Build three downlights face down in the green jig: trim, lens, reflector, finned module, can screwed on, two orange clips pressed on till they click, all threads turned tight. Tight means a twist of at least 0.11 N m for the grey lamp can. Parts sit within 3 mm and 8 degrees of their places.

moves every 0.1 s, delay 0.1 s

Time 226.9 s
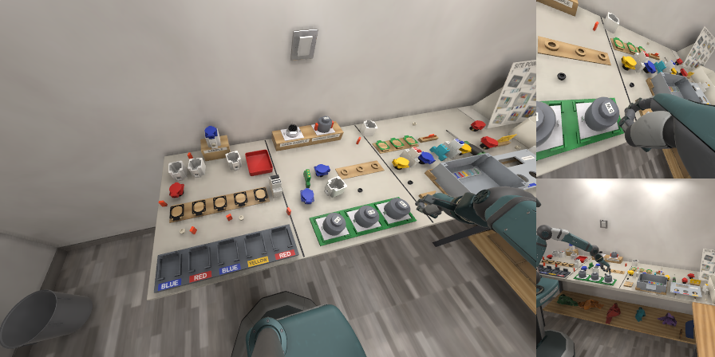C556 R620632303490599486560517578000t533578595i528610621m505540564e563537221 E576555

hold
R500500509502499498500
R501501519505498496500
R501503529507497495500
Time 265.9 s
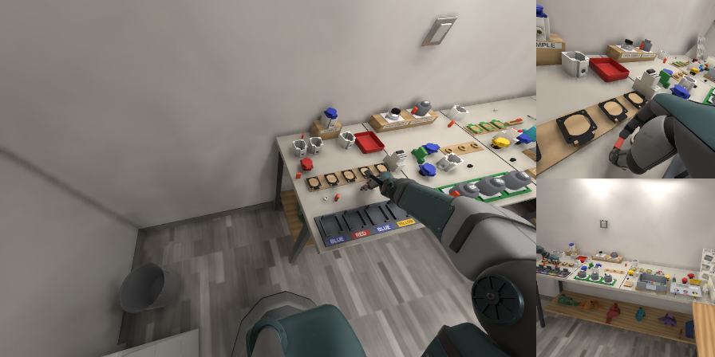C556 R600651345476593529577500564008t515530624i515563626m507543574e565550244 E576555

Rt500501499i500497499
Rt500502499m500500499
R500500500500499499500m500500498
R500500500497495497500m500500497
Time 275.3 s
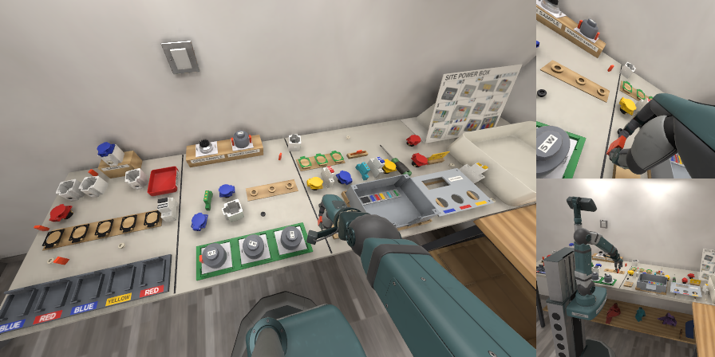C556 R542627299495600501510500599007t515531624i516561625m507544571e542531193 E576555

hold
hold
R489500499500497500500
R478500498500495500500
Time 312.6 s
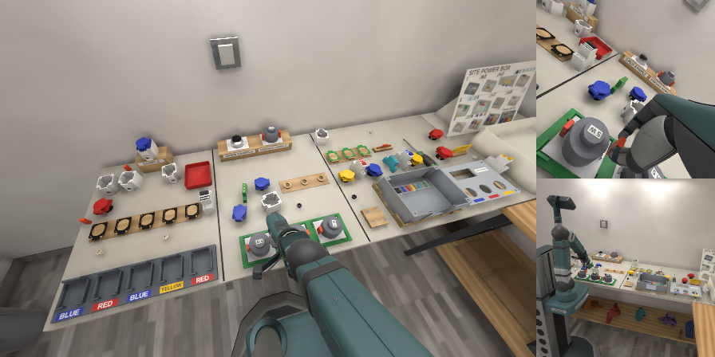C556 R506639289491600498479500598006t517532624i516561626m507544566e543531197 E576555

R500522500
R500517499
R500512500
R500506500
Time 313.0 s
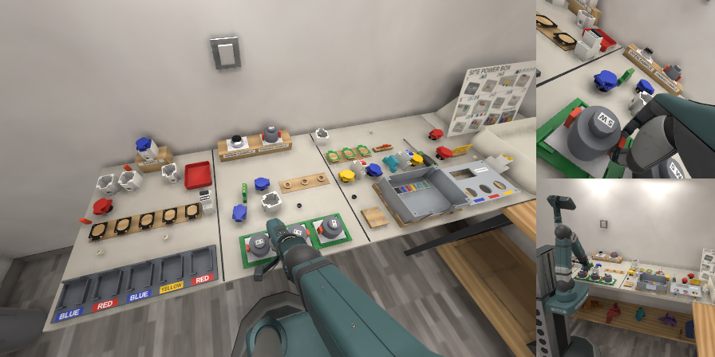C556 R506648289491600498479500598006t515531624i516561626m507544566e540532205 E576555

hold
hold
R500500500
Rt501504500i500496499
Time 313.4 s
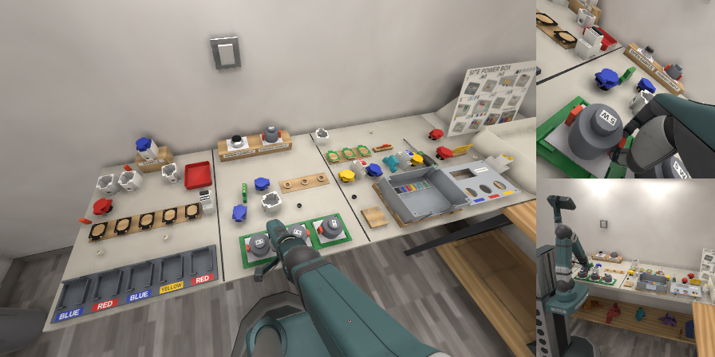C556 R506649289491600498479500598006t515531624i516561626m507544566e540532206 E576555

Rt500501500i500499500
Rt500499500i500501500
Rt500497500i500503500
Rt500495500i500505500
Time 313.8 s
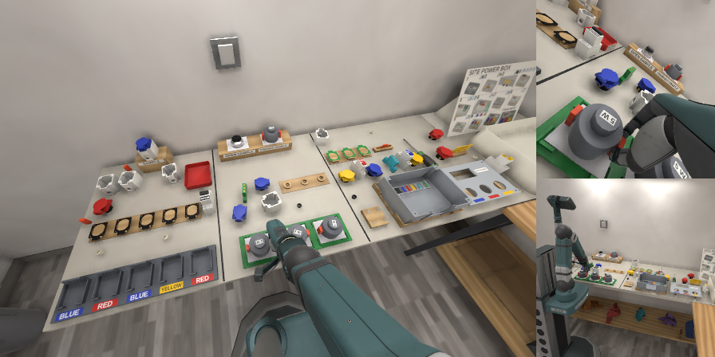C556 R506649289491600498479500598007t515530624i516562626m507544566e540532206 E576555

Rt500493500i500508500m500500502
Rt500496500i500506500m499501504
hold
Rm500501504
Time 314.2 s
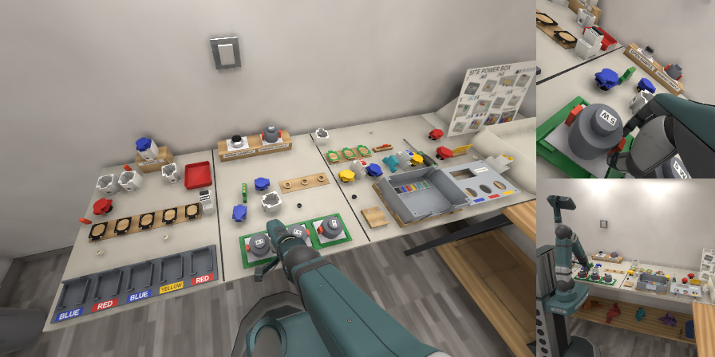C556 R506649289491600498479500598017t515524624i516569626m506544569e540532206 E576555

Rm500500502
Ri499499500m500500502
Rm500500502
R500499501
R499492504
R498486508m500499501
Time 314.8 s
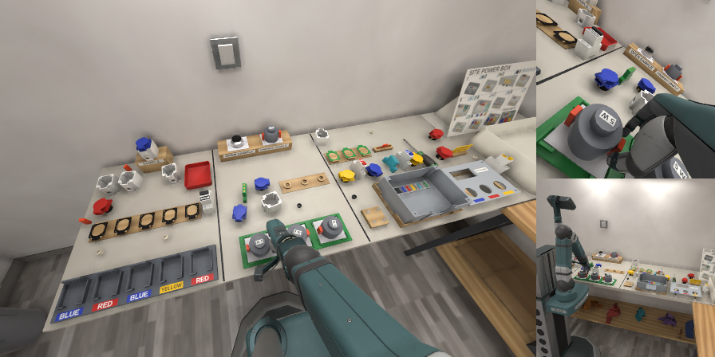C556 R506648289491600498479500598017t515524624i515569626m506544573e540532206 E576555

R498486512
R499493513500499499500m500499501
R499502510
R500509504
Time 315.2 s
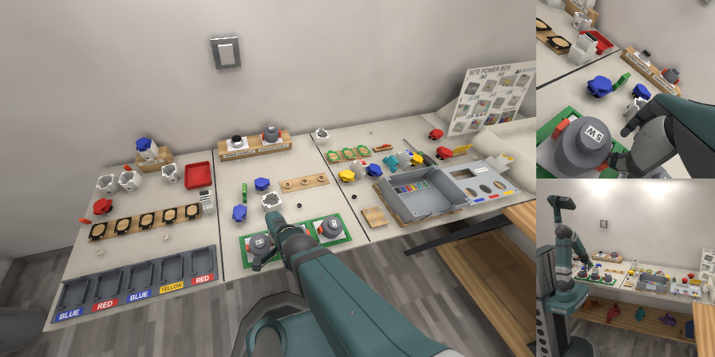C556 R505644294492600498478500598017t515524624i515569626m507543574e539532207 E576555

R500513500500500500500
R500516499
R500516502
R500515505
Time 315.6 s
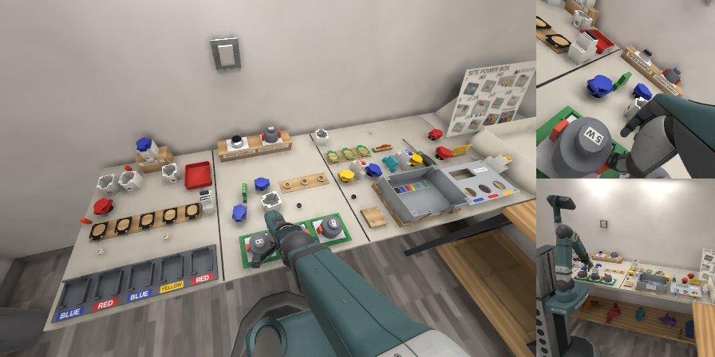C556 R505645295492600498478500598017t515524624i515569626m507543574e539532209 E576555

hold
Rt501503501
R501515497t501506501
R502516495
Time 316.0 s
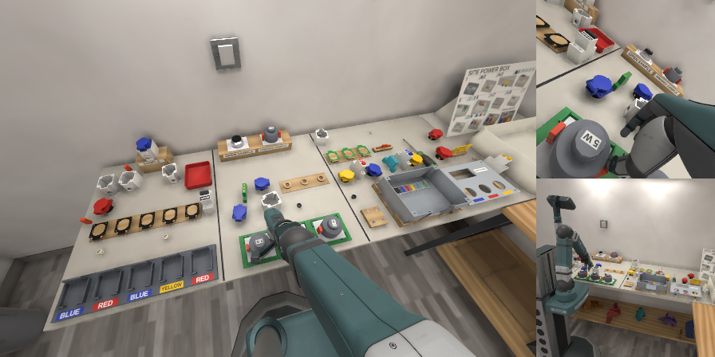C556 R504645297493600497479502598021t515520624i515569626m507543574e538533210 E576555

R503516493t501507500
R503515493t501506500
R502515495t501504500
Rt501502501
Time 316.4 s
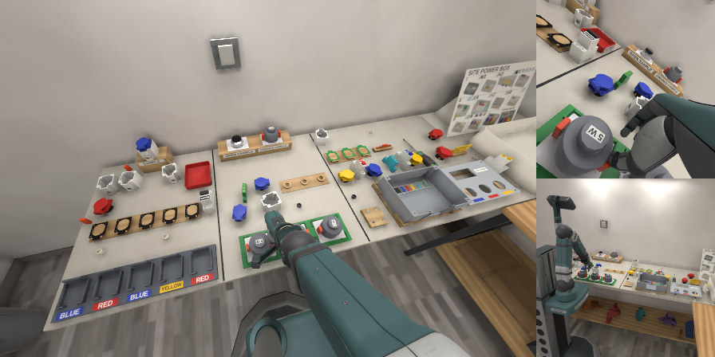C556 R505645294493600497478502598014t514528624i515569626m507543574e539532209 E576555

R501515501t502500501
R501515503t502499501
R501516503t502498501
hold
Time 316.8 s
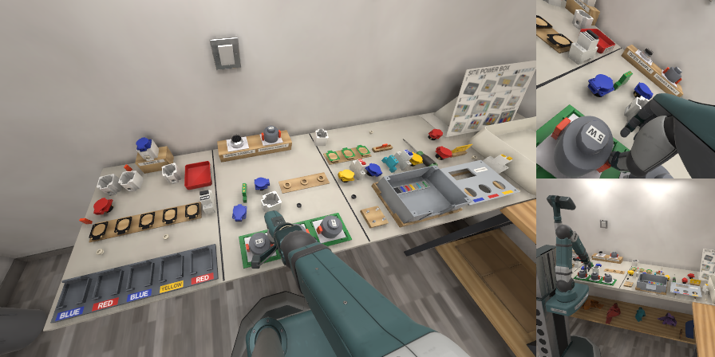C556 R505645295492600497478501598015t514526624i515569626m507543574e539532209 E576555

Rt503500501
hold
R501514500
R501503500
R501489501
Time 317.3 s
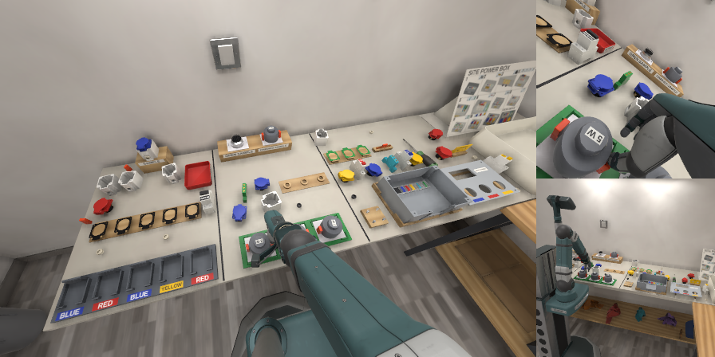C556 R505645295493600496478502598016t514525624i515569626m507543574e539532209 E576555

R500471506503498499500t503500501
R499458513503495496500
R497468529502492494500t499500500
R495484545502492493500t498499499
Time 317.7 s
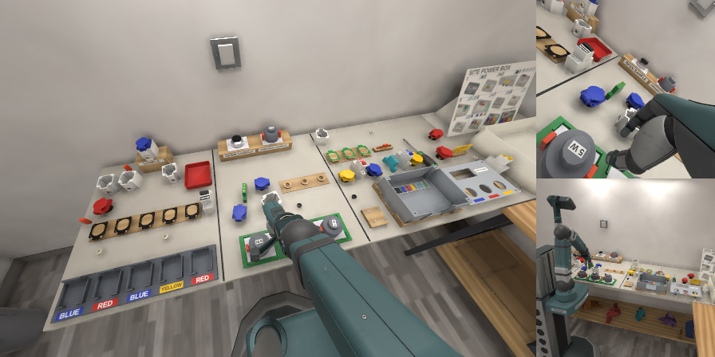C556 R505633298496600499474500596016t517525625i515569626m507543574e541531203 E576555

R493495554503491493500
R493499555503491493500
R493500554503491493500
R494501555504491493500
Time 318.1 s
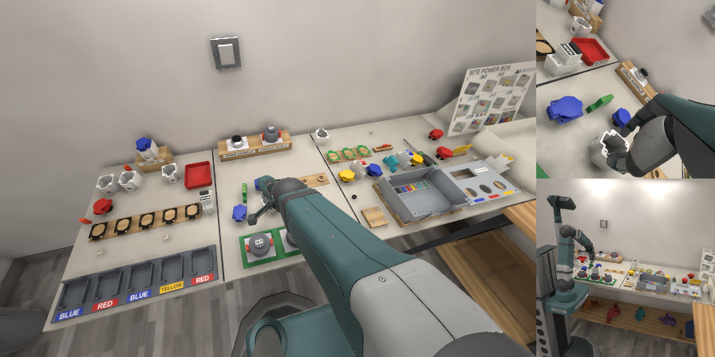C556 R502631320507600502462501592017t515524624i515569626m507543574e536534217 E576555

R494501554505490493500
R494501553505490493500
R494500553505490493500
R494500551505491493500
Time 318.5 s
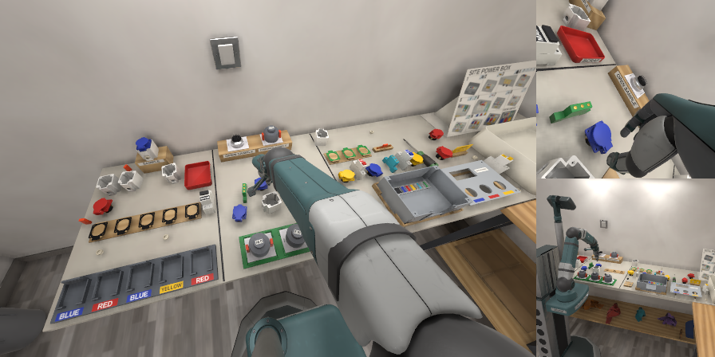C556 R500631342516598509450501587017t515524624i515569626m507543574e532542235 E576555

R495500541505493495500
R496501529504495496500
R498500515
R499500505501499499500
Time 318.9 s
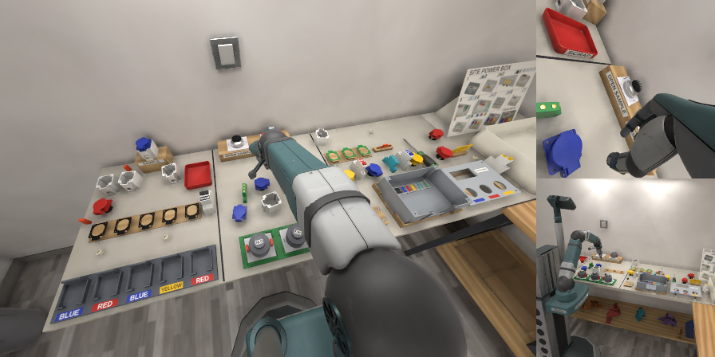C556 R498631357522596515442500581017t515524624i515569626m507543574e529550247 E576555

hold
hold
hold
B499500500
B493500500
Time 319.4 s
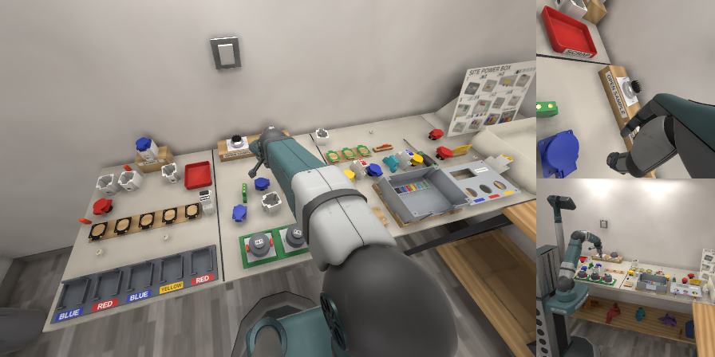C556 R498631358522596516442500581017t515524624i515569626m507543574e528551248 E576555

B480500500
B465500500
B452500500
B443500499
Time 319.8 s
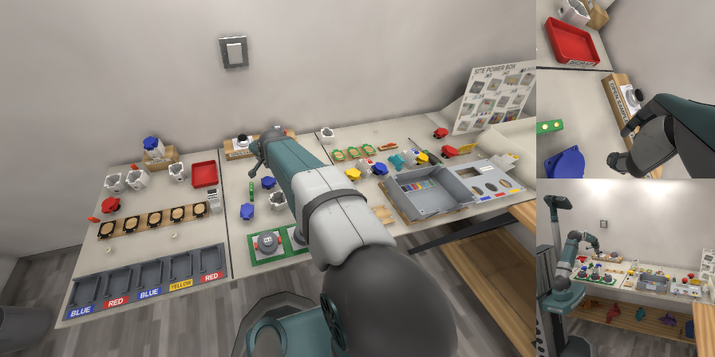C556 R497631358522596516442500581017t515524624i515569626m507543574e531551248 E576555

B438500499
B436500499
B438500499
B444500499
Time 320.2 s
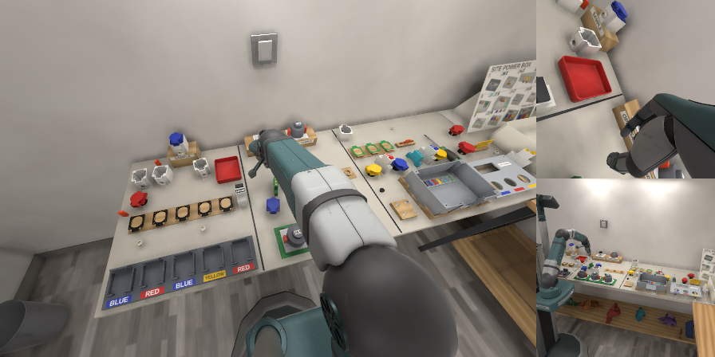C556 R498631358522596516442500581017t515524624i515569626m507543574e532551249 E576555

B454500499
B467500500
B482500500
B495500503
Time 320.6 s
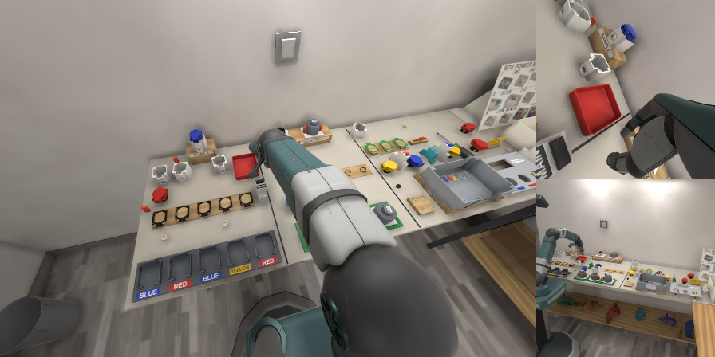C556 R498631358522596516442500581017t515524624i515569626m507543574e530551248 E576555

B502500511
B504500524
B505500538
R498500500 B506500551
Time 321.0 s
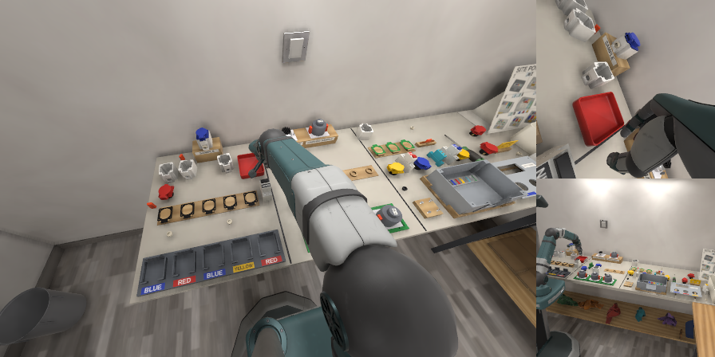C556 R498631358522596516442500581017t515524624i515569626m507543574e529551248 E576555

B508500561
R499500499 B509501569
R499499499 B510501575
B510501579
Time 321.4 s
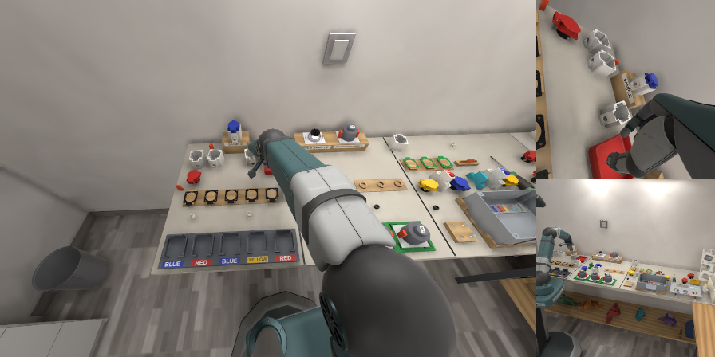C556 R497631358522596516442500581017t515524624i515569626m507543574e529551248 E576555

B510501580
B510501581
B510501579
B510501574
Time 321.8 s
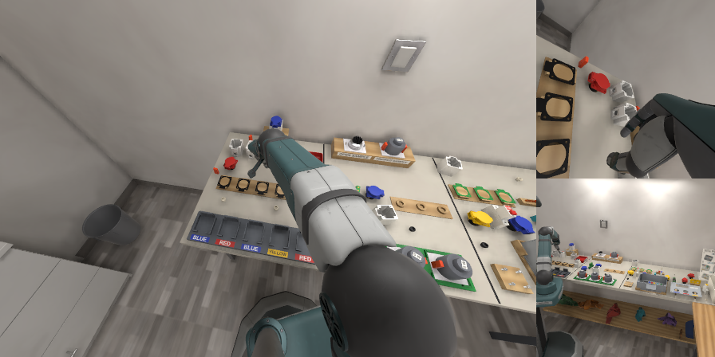C556 R497631358522596516442500581017t515524624i515569626m507543574e529551248 E576555

B509501567
B508501559
B506500548
R500500500 B505500536
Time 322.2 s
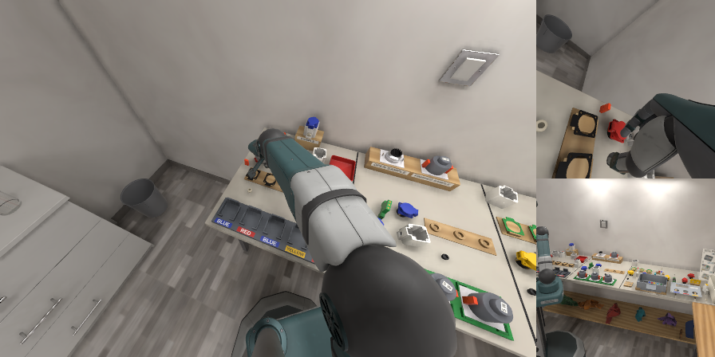C556 R497631358522596516442500581017t515524624i515569626m507543574e528551248 E576555

R501500500 B503500524
hold
R501500500
hold
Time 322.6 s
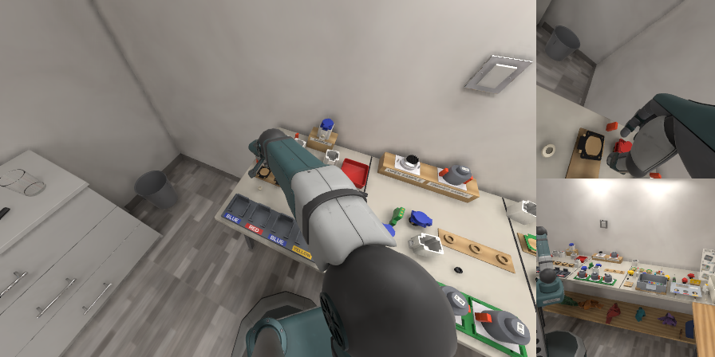C556 R498631358522596516442500581017t515524624i515569626m507543574e529551248 E576555

hold
hold
R498500512
R495500527
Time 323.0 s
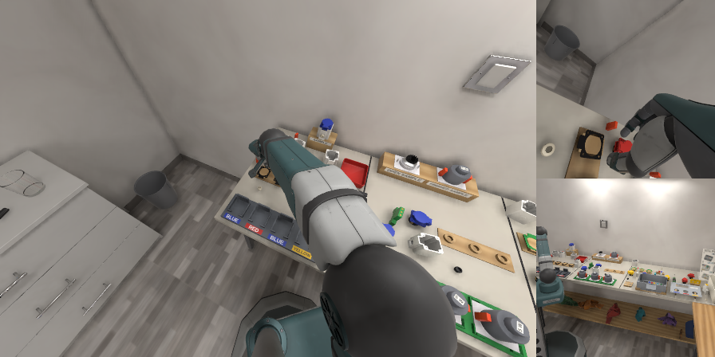C556 R498631358522596516442500581017t515524624i515569626m507543574e529551248 E576555

R493500541
R492500546
R493500540501501500500
R495500530
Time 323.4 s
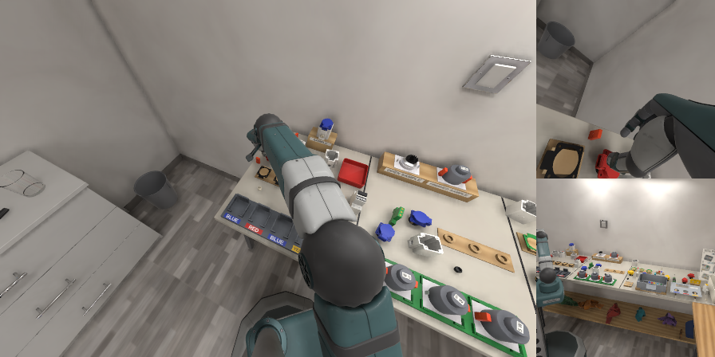C556 R495631375523596515442501581017t515524624i515569626m507543574e526563259 E576555

R497499516
hold
hold
hold
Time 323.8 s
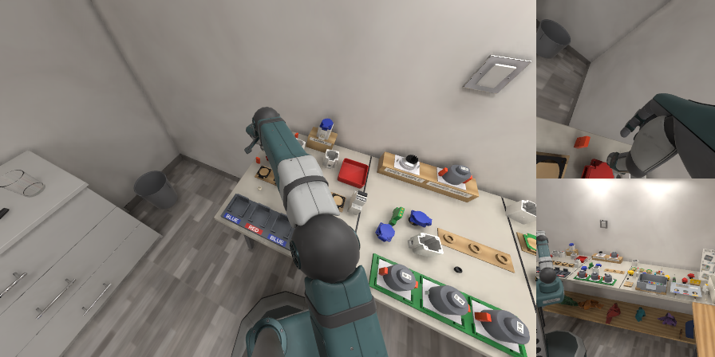C556 R493631380523596516442500582017t515524624i515569626m507543574e524572266 E576555

hold
R496509499503494496500
R493519497506488493500
R492524496508486491500
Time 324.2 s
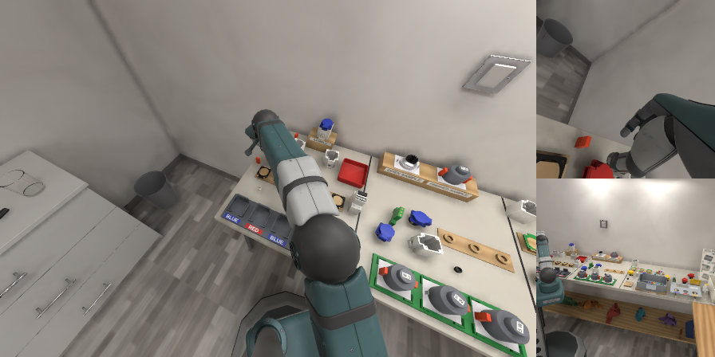C556 R492634380525595519438500578017t515524624i515569626m507543574e524572265 E576555

R494524496508487491500
R496527498506491494500
R498529499503495497500
R499526499501498499500
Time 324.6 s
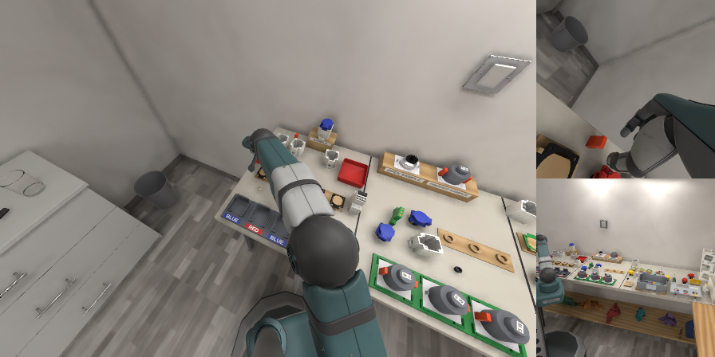C556 R491644380530590533427500568017t515524624i515569626m507543574e523570264 E576555

R500518499
R500509500
R500503500
R500500500500500500500
